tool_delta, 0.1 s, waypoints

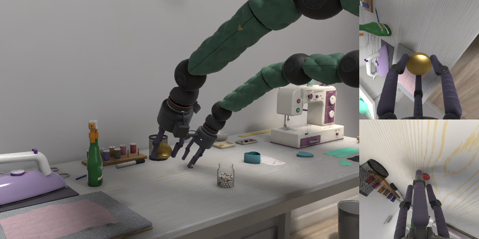R 41 427 1534, -48 85 21, 78 53 -34, 38. L -46 262 1061, -29 85 44, 94 35 -5, 54. Camera 455, 0 17 99, 100 0 0

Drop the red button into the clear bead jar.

R500502509502500500500 L500500499500500500488
